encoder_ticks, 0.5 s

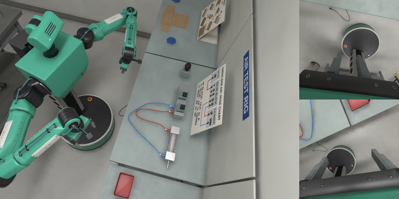R joints 107 61 -76 122 106 -106 64, 463 -277 1205, 13 1 -99, 1 -100 -1, 110. L joints 70 76 -73 141 97 -95 79, 325 298 990, -20 -5 -98, 24 -97 0, 35. Torso joints 656. Base. Camera 818 -416 2177, -16 44 -89, 88 46 7
3264,2737,1186,3433,3254,846,2772,110,2844,2908,1222,3647,3150,969,2943,35,656,0,0,2048

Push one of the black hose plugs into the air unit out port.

3262,2736,1184,3430,3251,847,2769,110,2844,2905,1222,3644,3150,968,2943,35,656,-112,88,2048
